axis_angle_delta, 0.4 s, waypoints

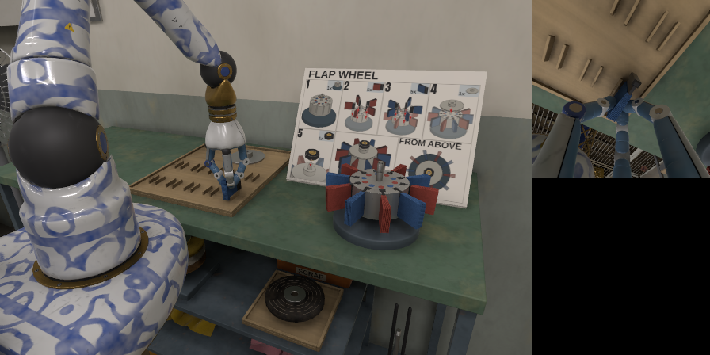R 411 -19 55, 0 0 -100, 5 -100 0, 6, tips 0 -17 146, 7 6 144, -6 6 145. Base. Camera -208 -443 411, 80 42 -43, 45 -89 -5

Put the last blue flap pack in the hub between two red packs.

position: 1.3 -2.7 7.0; rotation: 0.00 0.00 1.00 18.8; gripper: 0.0; thumb: 0.0 1.4 -0.6; index: -0.9 -0.9 -0.6; middle: 1.1 -1.1 -0.8
base: 0.0 0.0 0.0
